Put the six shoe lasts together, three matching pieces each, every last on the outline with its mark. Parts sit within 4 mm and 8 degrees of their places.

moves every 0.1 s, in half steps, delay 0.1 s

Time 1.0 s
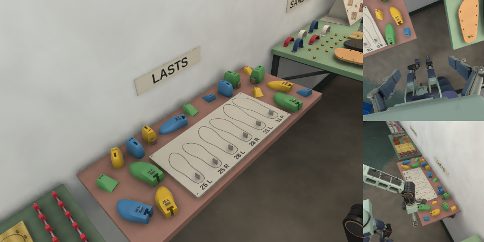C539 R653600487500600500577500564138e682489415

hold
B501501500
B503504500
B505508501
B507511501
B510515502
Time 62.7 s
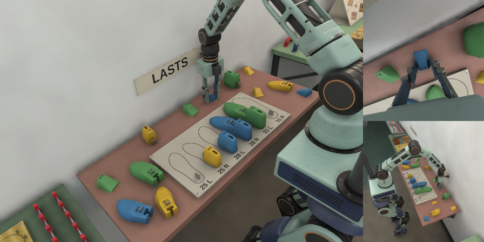C539 R514672501500600501583500556040e544540446

R507476477
R512470460
R518464439498496501500
R523466423498492501500
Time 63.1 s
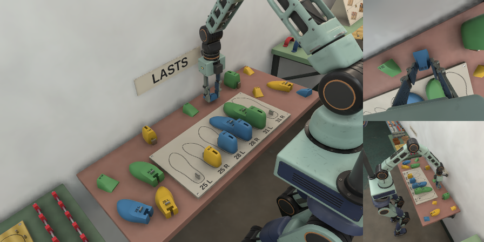C539 R515666495500600501583500556040e547532440

R527470411499492498500
R528472408499492498500
R527474409497490499500
R527478409497490499500
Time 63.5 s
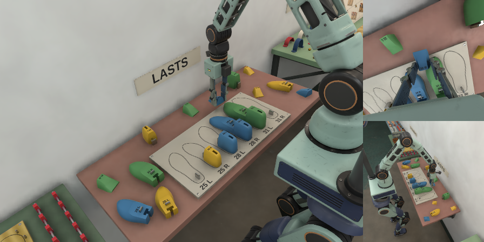C539 R521660478499600502579499561040e551522431

R527480409497490499500
R527482411497490499500
R525488422
R520494439499496498500
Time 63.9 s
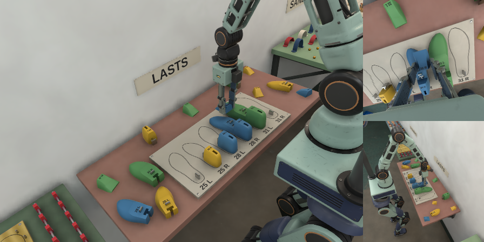C539 R527656456500600501574500567040e558511417

R513500456
R508504472
R504506486498500501500
R502508493
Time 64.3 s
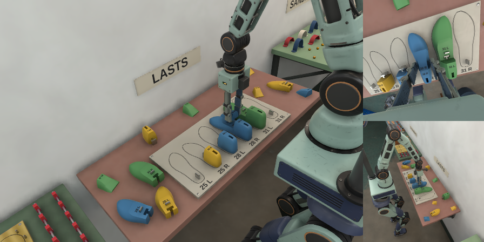C539 R530656447500600501573499568040e559510413

hold
hold
hold
R505506496
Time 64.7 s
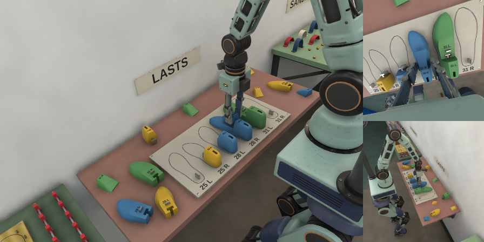C539 R530657447500600500573500568040e558510414

R508512491501500502500
R506514492
R501514497
R500514500
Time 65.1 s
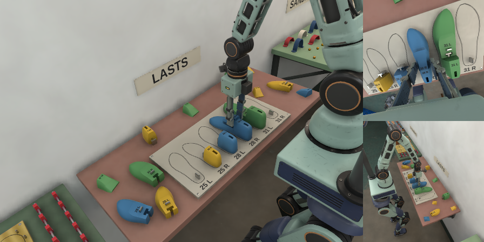C539 R531660445499600500573500568040e557511415

R500516500
R500518500
R500520500
R500514500
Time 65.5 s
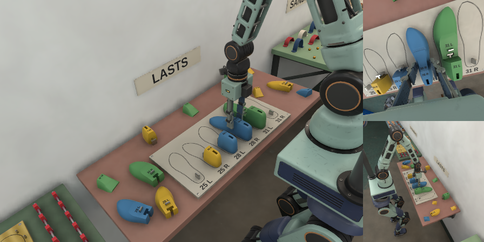C539 R531662445499600501573500568040e556512417

hold
hold
R500508500
R500502500499500498512
hold
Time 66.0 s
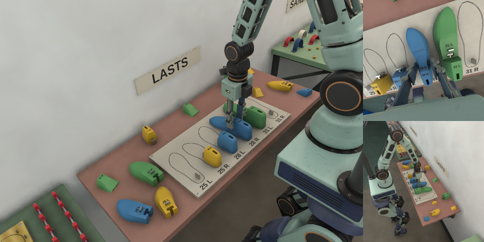C539 R531662445499600501573500568040e556512416

hold
hold
hold
hold
R497486503
